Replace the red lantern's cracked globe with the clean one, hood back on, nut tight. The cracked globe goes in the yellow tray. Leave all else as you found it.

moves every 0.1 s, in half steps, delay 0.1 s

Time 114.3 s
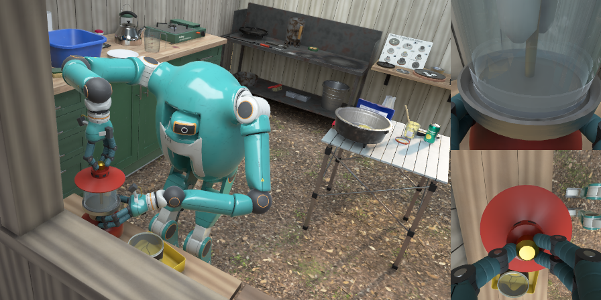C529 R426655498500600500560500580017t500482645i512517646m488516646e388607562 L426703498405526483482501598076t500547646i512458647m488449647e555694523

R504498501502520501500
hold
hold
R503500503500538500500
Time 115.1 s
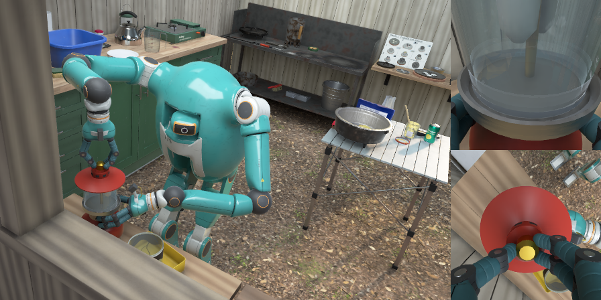C529 R426655498500600500598500522017t500482645i512516646m488516646e389606562 L426703498405526483482501598076t500547646i512458647m488449647e555694523

R504500501500588500500e501488503
R506498502500556500500
R506498502500522500500
R504500500
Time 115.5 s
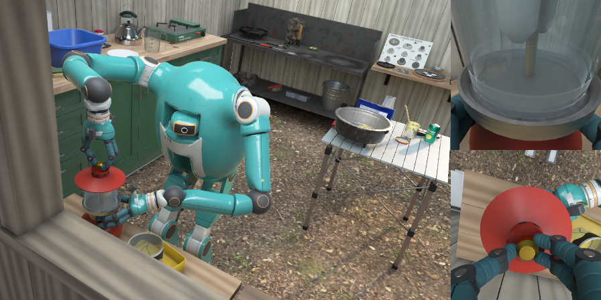C529 R426655498500600500598500479017t500482645i512516646m488516646e389604563 L426703498405526483482501598076t500547646i512458647m488449647e555694523

hold
R504500500500504500500
R504500500500538500500
R504500500500572500500
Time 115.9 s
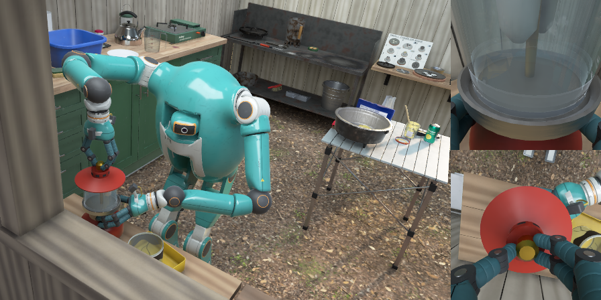C529 R426655498500600500595500468017t500482645i512516646m488516646e389604563 L426703498405526483482501598076t500547646i512458647m488449647e555694523

R504500500500590500500
R504500500500594500500e504486501
R505500498500596500500
R505500498500588500500t500524488i500481492m500484494
